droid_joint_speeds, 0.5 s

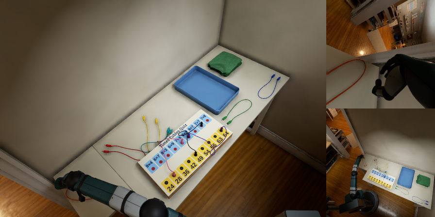R joints 22 58 48 30 -41, 797 -309 89, 8 -46 -88, 99 17 0, 9, tips 18 29 106, 18 64 108, 6 43 75. Torso joints 486. Base. Camera 248 27 1098, 8 -61 -79, -100 -2 -8

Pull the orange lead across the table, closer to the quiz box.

[-0.03, 0.12, -0.13, -0.01, -0.07, 0.90, 0.000, 0.000, 0.000, 0.000, 0.000, 0.000, 0.000, 0.000, 0.000, 0.000, 0.000, 0.000, 0.000]
